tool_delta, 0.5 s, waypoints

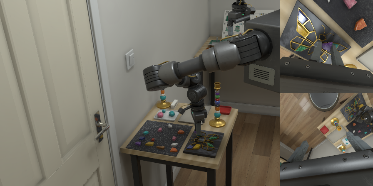R 433 505 1648, 0 100 0, -78 0 -63, 110. L 203 932 1497, -1 100 1, -6 -1 100, 26. Camera 989, -4 42 91, 100 9 0

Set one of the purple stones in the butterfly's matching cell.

R500499500500500500500 L414496511501500413494
